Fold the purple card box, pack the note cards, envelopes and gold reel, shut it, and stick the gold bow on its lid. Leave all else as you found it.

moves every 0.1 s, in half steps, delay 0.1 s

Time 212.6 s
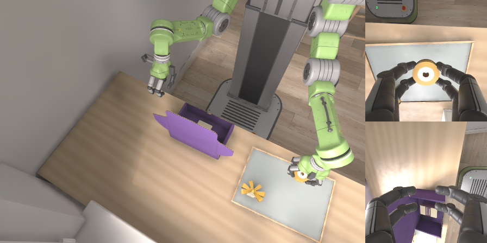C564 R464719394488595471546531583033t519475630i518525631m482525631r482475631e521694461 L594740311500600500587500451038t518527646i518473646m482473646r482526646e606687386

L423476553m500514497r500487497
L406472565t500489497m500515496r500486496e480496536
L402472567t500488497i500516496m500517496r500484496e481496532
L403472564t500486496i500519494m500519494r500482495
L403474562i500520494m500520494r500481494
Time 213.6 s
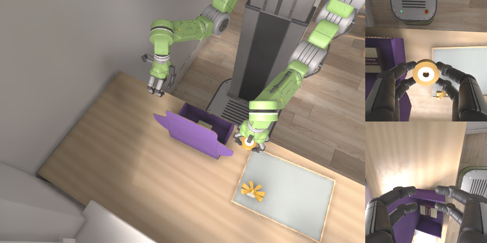C564 R464719395488595471546531583033t519475630i518525631m482525631r482475631e521693461 L544730341501600500587499451037t519526646i518473646m482473646r482526646e595682398

L394498554
L396500554
Re500498500 L398508555e442496496
L403530551
L414552546501500502500
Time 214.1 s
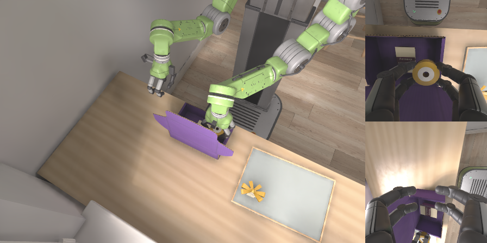C564 R464720395488595471547531583033t519475630i518525631m482525631r482475631e521693462 L516732356501600500587499451037t519526646i518473646m482473646r482526646e581679397

L434564535
L455566523
Re497508497 L479552511e490508501
L495534504
L503518501
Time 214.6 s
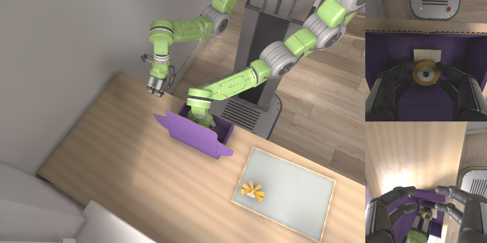C564 R464720395488595471546531583033t519475630i518525631m482525631r482475631e521694461 L502747363501600500587499451037t519526646i518473646m482473646r482526646e571681397

L503508501t500490498i500513496m500513497r500487497
L503504501
hold
L502500499t499490497
hold
Lt500493498i500511498m500510498r500490498
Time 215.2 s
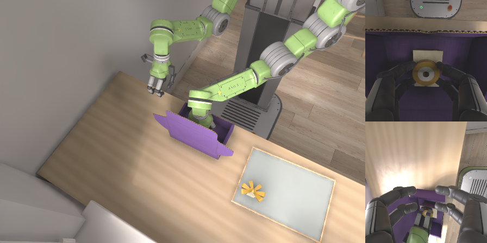C564 R464719395488595471546531583033t519475630i518525631m482525631r482475631e521694461 L502749363500600500587500451038t519526647i518473646m482473646r482527646e571682397

Lt500498499i500504499m500504499r500497499
Lt500501500i500499500m500499500r500501500
Lt500501500i500499500m500499500r500501500
Lt500501500i500498500m500498500r500501500
Lt500502500i500498500m500498500r500502500
Lt500506500i500494500m500494500r500506500
Lm500495500r500506500
Li500497500r500504500
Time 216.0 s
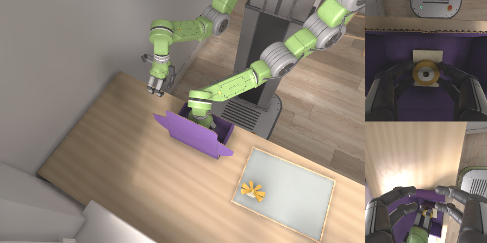C564 R464719395488595471546531583033t519475630i518525631m482525631r482475631e521694461 L502749363500600500587500451049t519532647i518467647m482468647r482532646e571682397

hold
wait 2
L504490501500502500500
Re499498498 L511452501499510503500e512502504
L519414500497518505500
L528404497496526508500
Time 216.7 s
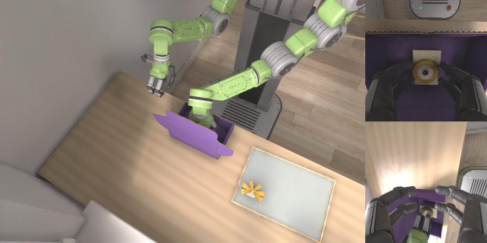C564 R464720395488595471546531583033t519475630i518525631m482525631r482475631e521694461 L503745363500600500585500448053t519534647i518466647m482466647r482534646e572682398

L534414493496534506500
L536432488495536504500
L539448483496536501500
L540460482496536501500
L540464482494536502500
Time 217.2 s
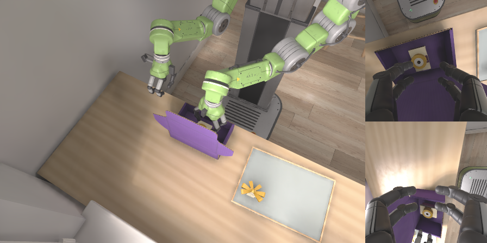C564 R464719395488595471546531583033t519475630i518525631m482525631r482475631e521694461 L511724360493600497566502425053t519534647i518466647m482466647r482534646e581679400

L540468482492536503500
L540468482494536502500
R503494497498500501500 L539468483494536502500
R503486491 L539468483494536502500
R501464472501500497500 L536470482494536502500
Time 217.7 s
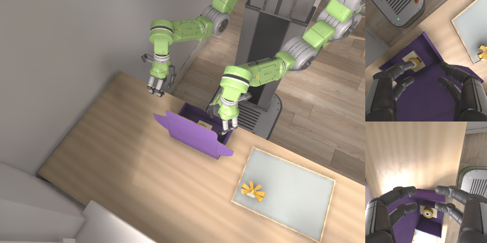C564 R464719394488595471546531583033t519475630i518525631m482525631r482475631e521694461 L521715355488599494537499407053t519534647i518466647m482466647r482534646e588680401

R501442451506498492500 L531472479497536503500
R501430439512498485500 L524474477497536503500
R499434435517498482500 L519474475498536501500
R497462429516498478500e447412425 L514476472500536500500e496492489
R494492424515500474500 L508478472501536502500
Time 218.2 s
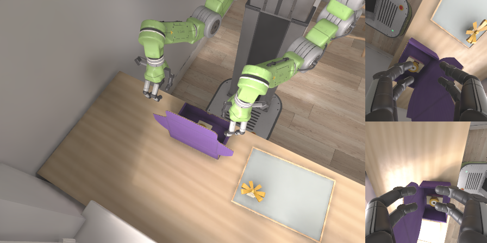C564 R464705381498598479548520586033t519475630i518525631m482525631r482475631e509681446 L529708349484599495503496400053t519534647i518466647m482466647r482534646e591678399

R492516431514500478500 L503482472503534501500
R494530445510500486500 L501486470502536499500
R496522470504500494500 L497484465502536499500
L493488460502534499500
L485498450500532500500
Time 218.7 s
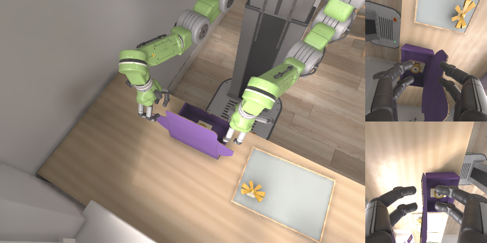C564 R463708365515598491549501587033t519475630i518525631m482525631r482475631e498670430 L529703340483599503468498405053t519534647i518466647m482466647r482534646e587673390

L480508446500526500500
L485506463501514502500
hold
L503498501498500501500
L504498505
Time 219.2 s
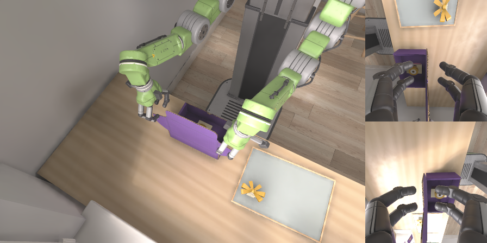C564 R462708365514598490549502587033t519475630i518525631m482525631r482475631e498671430 L525704329484598508451499413053t519534647i518466647m482466647r482534646e581670380

R503498503 L501498504498500501500
hold
hold
R502500499
hold
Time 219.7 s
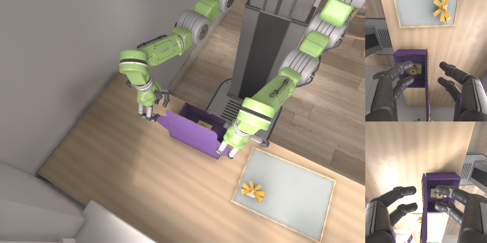C564 R463708365514598490549502587033t519475630i518525631m482525631r482475631e498671430 L525704330484598507450498413053t519534647i518466647m482466647r482534646e581671380

L503498503
R503498503
hold
R503504501t500506500i500495500m500495500r500505500 L501504502t500495500i500505500m500505500r500495500
R504514501498498501500 L499516504498500501500
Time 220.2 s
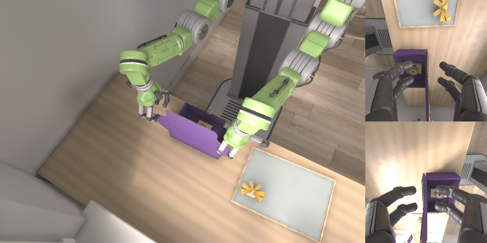C564 R463708365514598490549502587033t519475630i518525631m482525631r482475631e498671430 L525704330484598507450498413053t519534647i518466647m482466647r482534646e581671381

R506522500498494501500i500495500m500495500r500505500 L500524506t500495500i500505500m500505500
R506526500498494501500t500502500i500495500m500495500r500505500e505510503 L501526508498500501500t500495500i500505500m500505500r500495500e504518507
R506526500498496501500i500495500m500495500r500505500e506508504 L501526508499498503500t500495500i500505500m500505500r500495500e506514511
R508524499498496501500t500502500i500495500m500495500r500505500 L501526508499498503500t500495500i500505500m500505500r500495500
R506520500498496501500t500503500i500495500m500495500r500505500 L500522506498500501500t500495500i500505500m500505500r500495500
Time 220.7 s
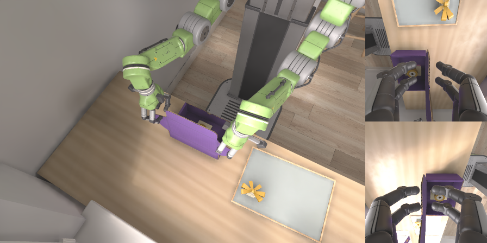C564 R464714365514598489546503589020t519482630i518517631m482517631r482482631e499674431 L524710331483598506451497413037t519526647i518473647m482473647r482527646e582675383

R504514499t500504500i500495500m500495500r500505500 L499514503498500501500t500495500i500505500m500505500r500495500
R502508499t500504500i500495500m500495500r500505500 L501508502t500495500i500505500m500505500r500496500
R503506501t500504500i500495500m500495500r500505500 L501506502t500495500i500505500m500505500r500496500
R503508503t500504500i500495500m500495500r500501500 L501506502t500495500i500505500m500505500r500496500
R503508501t500504500i500495500m500495500r500499500 L501506502t500495500i500505500m500505500r500496500
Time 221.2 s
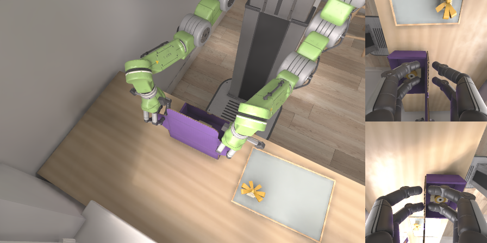C564 R464718364514598489544504590007t519487631i518510631m482510631r482489631e500676432 L524715332483598505451496413022t519518647i518480647m482480647r482521646e583678384

R503504501t500504500i500495500m500495500 L501506502t500495500i500505500m500505500r500496500
Rt500504500i500500499m500497500 Lt500495500i500505500m500505500r500496500
R503500501t500501499i500497498m500498498r500504498 Lt500495500i500505500m500505500r500496500
Rt500503497i500493495m500495496r500508496 Lt499495500i500505500m500505500r500495500
Rt500505495i500489493m500491493r500511494 Lt499500500i500505500m500506500r500495500
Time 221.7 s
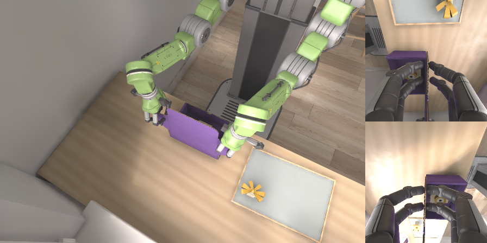C564 R465720364514598489544504589000t519491631i518507631m482505631r482488631e500677432 L524716332483598505451496413009t519511647i518487647m482487647r482515646e582679384

Rt500505496m500491494 Lt500501500i500505500m500506500r500495500
Rt500505497 Li500505500m500506500r500495500
Rr500509496 Lm500501500r500495500
Lt500497499i500503498m500504498r500497499
Lt500493497i500509495m500510495r500491495
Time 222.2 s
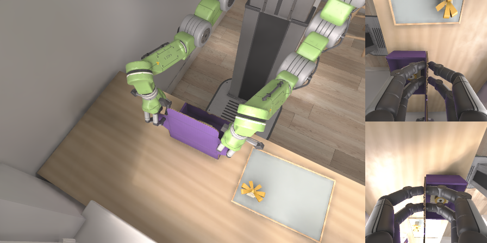C564 R465720364514598489545504589000t519491629i518505630m482505630r482490630e500677432 L524716332483598505451496413002t519510647i518493647m482493648r482510647e583679384

R503498503498508501500 L503500503500492500500t500489495i500515492m500516492r500485492
R504498507498524501500 L505498509500476500500t500489495i500516492m500518491r500484492
R508498510500534500500 L506498513501464502500
R508500512500538500500 L506498513501462502500
R508500510499538498500 L504498513501462502500i500514493
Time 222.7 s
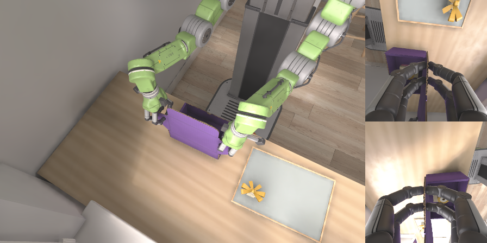C564 R465720365512598486558504582000t519491630i518505630m482505630r482490630e502679434 L524716333482598502466496406000t519509646i518495646m482494647r482508646e584680386

R509500509499538498500 L504500513501462502500t500489495
R509500508500538500500 L502500512501462502500
R509500508499538498500 L503500514501462502500
R511500509497538499500 L503500516499462503500
R512500511494540500500 L504500518497462505500
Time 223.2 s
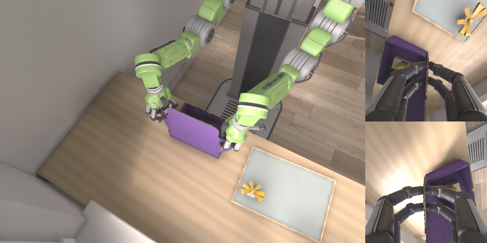C564 R467720367508598482583504556000t519491630i518505630m482505630r482491630e505684438 L525716336481598496501496400000t519509646i518495646m482494647r482508646e587681391

R515500512494538500500 L504500520496462506500
R514500510494538502500i500492496 L504502520494462506500
R514502510492538503500 L503504520494462508500
R514502510490538501500 L502504518495464510500
R514504510487536500500 L503504520493464511500
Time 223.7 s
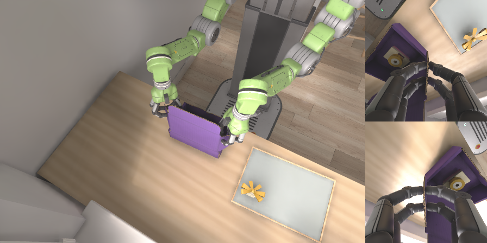C564 R470721369499597475597507523000t519490630i518505630m482506630r482491630e511690444 L525717340479596484537493407000t519509646i518495646m482494647r482508646e591684399

R514504510487536500500 L501506521493464511500
R516504509487538500500 L501506521493464511500
R516504509487538500500 L500508519494464513500
R516504509485536499500 L500508519494464515500r500486494
R516506509483534499500 L501510521492466515500
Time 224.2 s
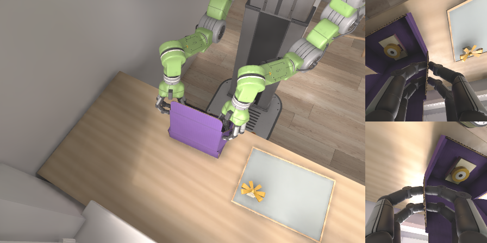C564 R474722371489594466599508491000t519490630i518505630m482506630r482491630e517696453 L525718345477593472563492423000t519509646i518495646m482494647r482508646e597688407

R516506509483534499500 L501512521491466516500
R516508509482534497500 L501514521491466518500
R516508509478532499500e511506521 L503516522489470518500e532524525
R516510511475530500500 L504520524485472520500
R515514514472528503500 L506524523482476523500
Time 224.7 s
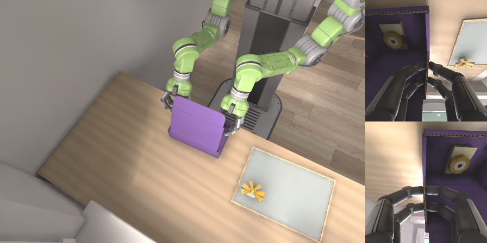C564 R478724373477587456590502457000t519490630i518505630m482506630r482491630e524701463 L525720350475586455587499450000t518509646i518495646m482494647r482508646e604692413

R516516516470524504500 L508528525479482524500
R515520518469518508500 L511534526473488522500
R513524519466510513500 L515538525468496519500i500513494
R510524518469502515500 L515540520467502515500
R508522516473498515500 L513538515470504512500
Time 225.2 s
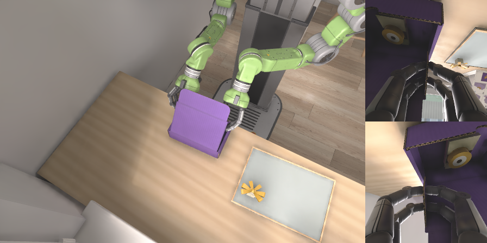C564 R481729377463570439581492442000t519490630i518505631m482506630r482491630e532702484 L527726356467567434592509462000t518509646i518495646m482494647r482507646e620697420

R504518513480496515500 L509530509477506508500
R501516510485496513500 L506520504
R500512506490498508500
R499508504495500504500
hold
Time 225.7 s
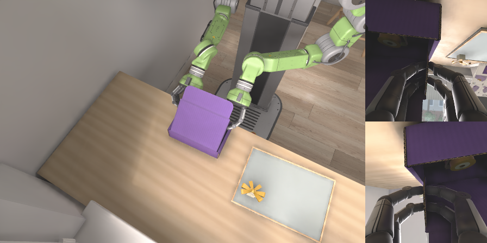C564 R483732379457554428583492445000t519490630i518505630m482506630r482491630e537700497 L528730358460553425590508458000t518509646i518495646m482494647r482507646e628698421

R500500500500500500500
L501504497
hold
Rt500503498i500496498m500494497r500504498
R500500500t500499500i500499500m500499500r500501500
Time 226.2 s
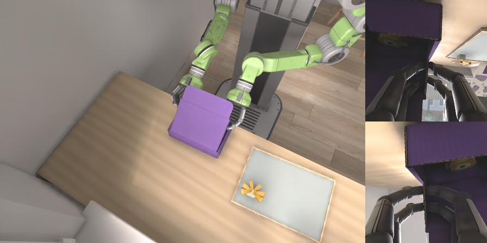C564 R483733380457553427584492446000t519490630i518505630m482506630r482491630e537700497 L528730358460553425590508458000t518509646i518495646m482494647r482507646e628698421

Ri500501500m500501500r500499500
Rt500499500i500502500m500502500r500498500
Rt500499499i500503499m500502499r500498499
Rt500498500i500503500m500503500r500497500
Rt500491501i500512500m500510500r500492500 Lt500488494i500513494m500519490r500487493
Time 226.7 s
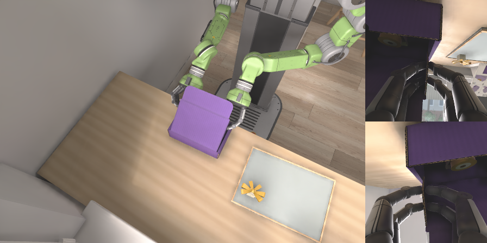C564 R483733380457553427583492445004t519487630i518507630m482508630r482489630e537700497 L528730358460553425590508458000t518509646i518495646m482494647r482507646e628698421

Rt500485500i500516500m500515500r500487500
Rt500479498i500519500m500518500r500483500
Rt500483504i500519504m500519504r500482505
Rt500488511i500515510m500516510r500484512
Rt500490515i500512513m500512513r500486514
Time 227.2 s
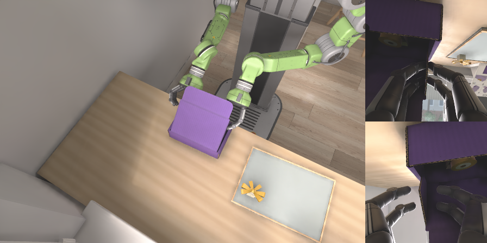C564 R483733380457553427583492445051t519463633i518530633m482531633r482468634e537700497 L528730358460553425590508458000t518509646i518495646m482494647r482507646e628698421

Rt500495511i500507510m500507510r500491510
Rt500498505i500507507m500506506
Rt500499501m500504503
Rt500500499
Rm500502501
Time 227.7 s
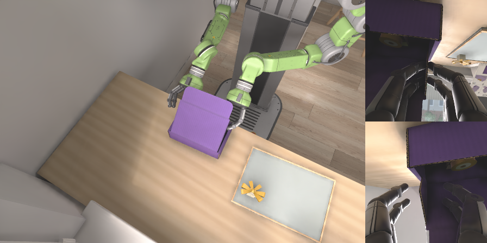C564 R483733380457553427583492445072t519456647i518544647m482543646r482456646e537700497 L528730358460553425590508458000t518508646i518495646m482494647r482508646e628698421

hold
R504496505
R509488514t500500501
R515478525502500499500
R520470534 Lr499487495
R523468537502500499500m500499500
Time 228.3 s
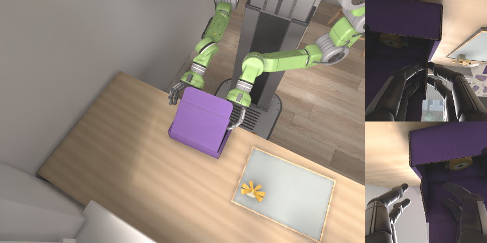C564 R484731382457553427583492445072t519456646i518544647m482545647r482456646e538698501 L528730358460553425590508458000t518508646i518495646m482494647r482508646e628698421

R520472534
R503478533509502503500
R473482541528508508500
R449482544539514510500
R440478541544516511500
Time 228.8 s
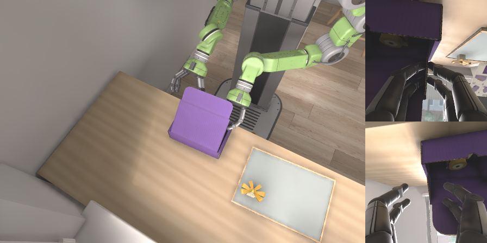C564 R485724393454560434582500443072t519456647i518544647m482544647r482456646e539694507 L528730358460553425590508458000t518508646i518495646m482494647r482508646e628698421

R441470532544510511500
R449462519543500509500
R463462510540486508500
R479464501534474508500
R492468496530466507500
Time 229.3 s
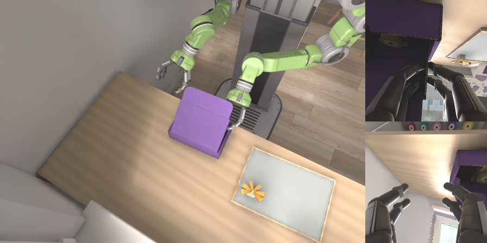C564 R472717402446574459579527445072t519456647i518544647m482544647r482456646e538697490 L528730358460553425590508458000t518508646i518495646m482494647r482508646e628698421

R499468496529464505500
R501470496529462505500
R503472495527462504500
R509476495525462504500
R516478492523460505500
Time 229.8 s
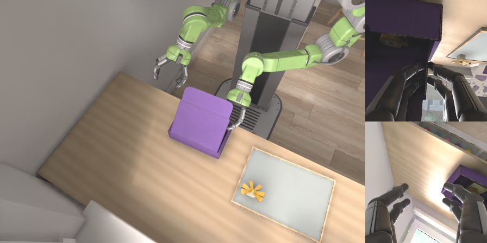C564 R471708401456582465589543487072t519456647i518544647m482544647r482456646e534694480 L528730358460553425590508458000t518508646i518495646m482494647r482508646e628698421

R528484489522458503500
R537488490521456499500
R542490488519456500500
R546492487517456501500
R546492487517458501500
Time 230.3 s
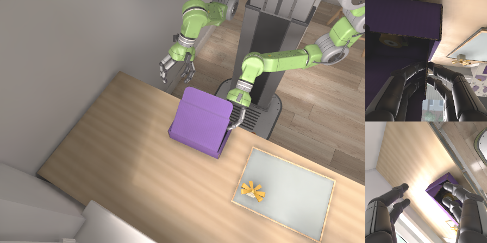C564 R478704399466588467586543528072t519456647i518544647m482544647r482456646e531689476 L528730358460553425590508458000t518508646i518495646m482494647r482508646e628698421

R546492487518458498500
R551496483518458498500
R559500476520458496500
R570506468521464493500
R578510461522470490500
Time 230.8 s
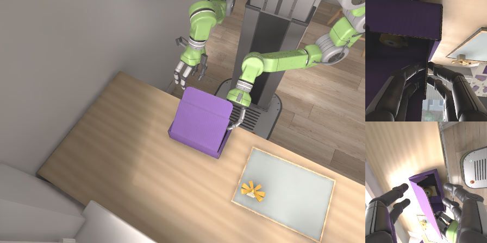C564 R492703395479594472566535566072t519456647i518544647m482544647r482456646e528683473 L528730358460553425590508458000t518508646i518495646m482494647r482508646e628698421

R578514461520476489500e486482452
R568514465518480490500e492490450
R549510475512486492500
R521502489
R506500498
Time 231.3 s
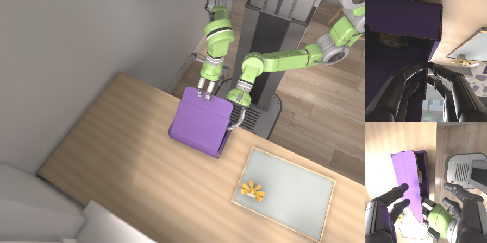C564 R513706385492599488549515586072t519456647i518544647m482544647r482456646e525677462 L528730358460553425590508458000t518508646i518495646m482494647r482508646e628698421

hold
R498500501500500500500
Li499513494m499519489r499487494
hold
R501504504500498500500 Lt500494497i499506497m499510495r499493497
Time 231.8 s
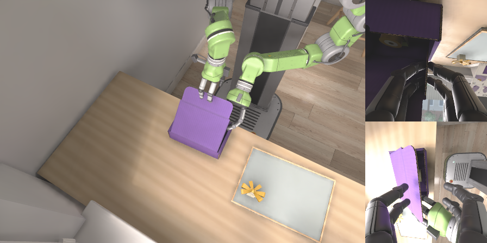C564 R513706385493599488548514586072t519456647i518544647m482544647r482456646e525677461 L528730358460553425590508458000t518508646i518495646m482494646r482508646e628698421

R504512511 Lt500501500i500501500m500500501r500500501
R505516515500496500500 L504498505i500499500m500499500r500501500
R504518518500496500500 L507490515502498499500t500501500i500498500m500499500r500502500
R503514514500496500500 L511480526504496499500t500501499i500497499m500499499r500502499
L515468539503494497500t500502499i500497500m500499499r500503500
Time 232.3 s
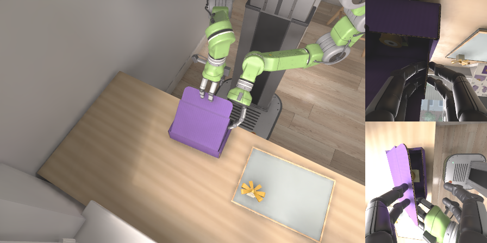C564 R514709387493599487546514588072t519456647i518544647m482544647r482456646e525680465 L529730359461554425591508458002t518511646i518493646m482491647r482509647e629697421

L518464542t500508499i500489500m500489499r500509500
L516470537502498499500t500516500i500484501m500482499r500514500
Rt500500499 L525478517505496490500t500518501i500481501m500475499r500517501
L544488492509492472500t500517501i500481500m500480500r500518500
R501500502 L558490472512488460500t500516500i500481500m500484500r500519500
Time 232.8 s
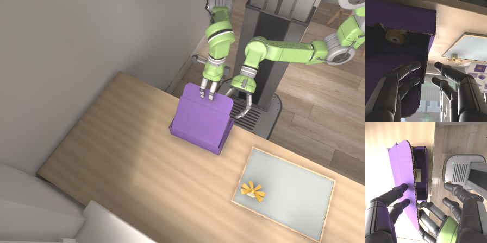C564 R514710388494599487545514588072t519456647i518544647m482544647r482456646e525680466 L535722368466557426592505462033t518527646i518478647m482475646r482522647e632695418

L563484462515484457500t500516500i500481500m500486501r500519500
L557482449521488461500t500517500i500481500m500484501r500519500
Rt500500501 L542488431528496470500t500517500i500482500m500482500r500518500
R501504504 L525500418531506479500t500515500i500482500m500478499r500518500
R505512509 L506516411535518490500t500510500m500486499
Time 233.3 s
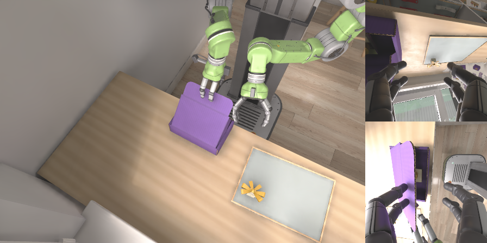C564 R514710388494599487545514588073t519455646i518544647m482544647r482454646e525680466 L549720358493574433593481468083t518551647i518452647m482452647r482548647e623693422

R507518515 L486522414532530496500m500494500
R507520515r500503501 L469514420524538496500m500501500
R507520515e501506508 L458510425519542494500e433500432
R507520515 L455510429516544492500
R507520515 L455510429516544492500
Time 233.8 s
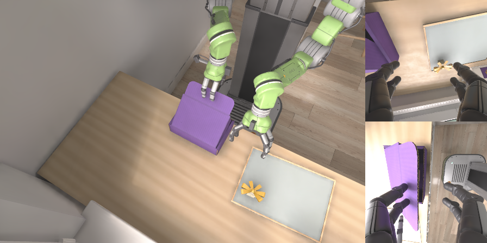C564 R516715391494599487545514588072t519456647i518544647m482544647r482456647e525683470 L545725334487591461577485438111t518564647i518437647m482437647r482563647e604692410

R507520515r500502500 L453508429516542492500
R507522515 L451510436514544491500
R506522513 L446510451509546491500
R506520513 L439512470504546492500
R506520513 L434514484499546492500
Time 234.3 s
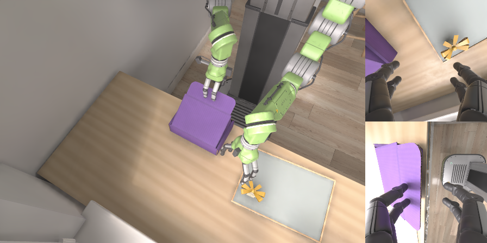C564 R517720394494599487545514588072t519456647i518544647m482544647r482456647e525686474 L532729317484597482544490411111t518564647i518437647m482437647r482563647e588685387

R506522513 L432518491497546492500
R506522511 L430518494497546492500
R506522511 L431518496497546492500
R505522509 L430516494497546492500
R503522509r500502500 L425520504496546493500
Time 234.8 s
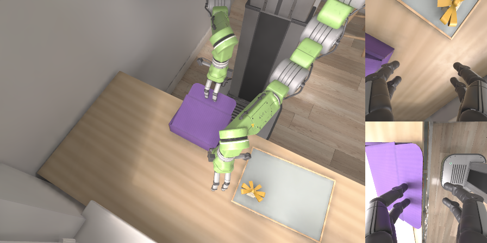C564 R519726397494599487545514588072t519456647i518544647m482544647r482456647e525689478 L513734313485598489501489401111t518564647i518437647m482437647r482563647e574679377

R503524509r500502500 L416524520496544493500
R503524509r500502500 L409530543496540493500
R504522507r500502500 L403532564494536494500
R504522507r500502499 L422530568492528496500
R504524507 L451518556496516499500
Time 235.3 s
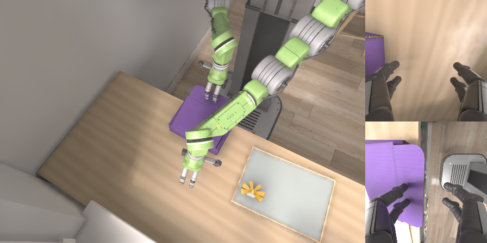C564 R520732399494599487545514588072t519456647i518544647m482544647r482456647e525691481 L490741321489599491462488408111t518564647i518437647m482437647r482563647e557668374

R504528507 L482510542498508501500
R506532504 L499502528
R506534504 L508502518
R503536503
R502536499r500501501
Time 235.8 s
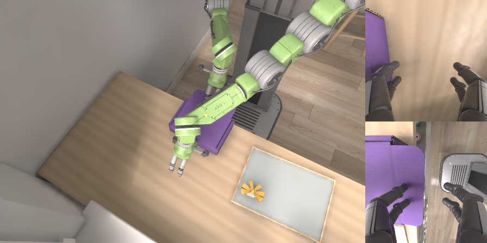C564 R520741400494599488545514588072t519456647i518544647m482544647r482456646e525693484 L484744330489599490455486412111t518564647i518437647m482437647r482563647e555670379

R499540496498500501500r500500501
R496548495492500503500r500499501
R496548493484500508500r500499500
R495544491480500509500t499496501
R494528487481498506500
